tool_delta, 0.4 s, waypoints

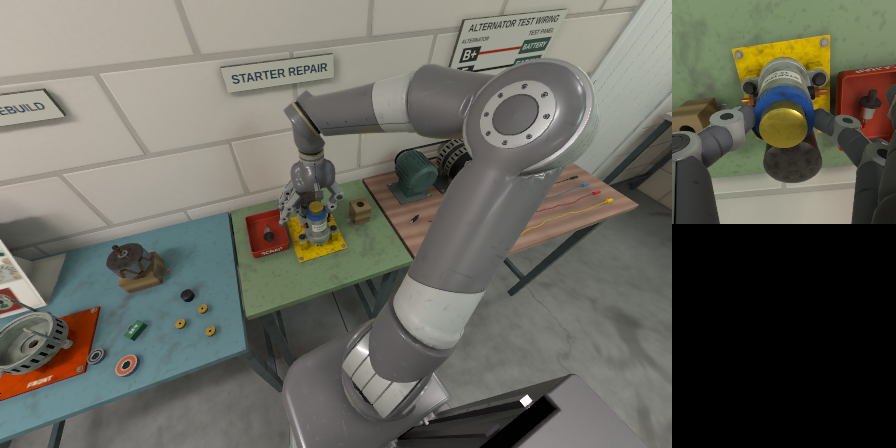R -58 549 521, 0 100 0, -99 0 -17, 51, tips 0 -38 175, 30 101 174, 0 36 177, -30 102 173. Camera 721, 0 76 64, 100 0 0

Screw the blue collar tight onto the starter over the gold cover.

R500500500500500602485t500528491i500495502m500457484r500494503
